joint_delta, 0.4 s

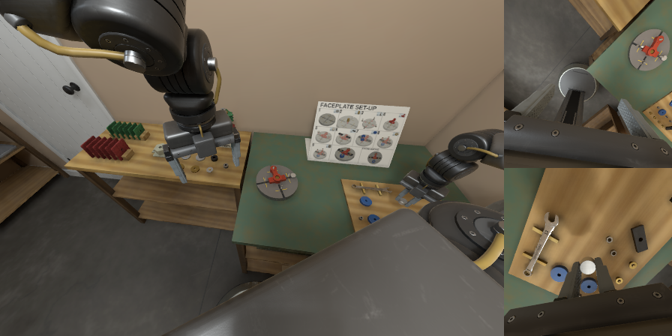R joints 79 107 -103 96 -66 0 -25, 190 -707 96, 0 -1 -100, -97 -24 0, 24. L joints 139 -5 -107 106 -54 40 -153, 384 -45 389, 0 0 -100, 0 -100 0, 110. Torso joints 781. Base. Camera 121 -32 673, 60 -26 -76, -40 -92 0

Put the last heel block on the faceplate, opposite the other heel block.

R497422526635472442704476 B500500500
